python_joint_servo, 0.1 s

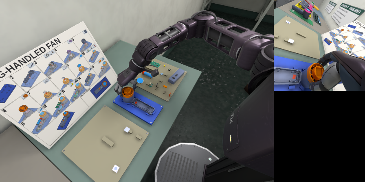R joints 79 51 -88 112 72 -49 14, 485 -87 61, 0 1 -100, 64 77 1, 46, tips 12 9 104, 20 68 105, 5 68 105, -8 35 47, -18 35 43. Torso joints 597. Base. Camera 278 238 561, 27 -55 -79, -91 -42 -2
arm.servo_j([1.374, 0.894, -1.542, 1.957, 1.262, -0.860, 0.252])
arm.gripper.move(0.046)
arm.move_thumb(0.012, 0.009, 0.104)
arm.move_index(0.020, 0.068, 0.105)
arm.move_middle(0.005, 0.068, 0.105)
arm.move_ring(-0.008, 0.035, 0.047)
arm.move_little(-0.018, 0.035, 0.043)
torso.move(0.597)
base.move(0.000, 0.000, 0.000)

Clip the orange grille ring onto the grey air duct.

arm.servo_j([1.344, 0.888, -1.553, 1.940, 1.239, -0.837, 0.245])
arm.gripper.move(0.031)
arm.move_thumb(0.015, 0.044, 0.095)
arm.move_index(0.019, 0.050, 0.102)
arm.move_middle(0.005, 0.051, 0.101)
arm.move_ring(-0.009, 0.036, 0.047)
arm.move_little(-0.018, 0.035, 0.042)
